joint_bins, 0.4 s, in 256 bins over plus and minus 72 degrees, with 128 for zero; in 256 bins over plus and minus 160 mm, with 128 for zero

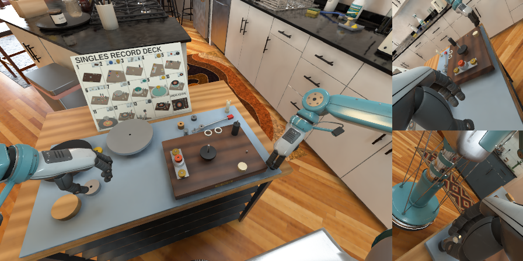R joints 48 74 -61 93 115 -78 -103, 352 -379 51, 0 0 -100, -34 94 0, 11, tips 17 36 122, 24 60 124, 6 63 123. L joints 52 56 -47 131 75 -71 -2, 387 151 172, 1 0 -100, -42 91 0, 34, tips 15 -22 124, 24 -71 125, 6 -71 125. Torso joints 309. Base. Head -18 49. Camera 142 -24 562, 63 -20 -75, -30 -95 0

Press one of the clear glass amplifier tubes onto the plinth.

131 132 131 134 130 124 133 0 128 129 128 128 128 128 128 128 128 128 128 128 128 128 128 128 90 128 128 128 128 128 128 128 128 128 128 128 128 128 128 128
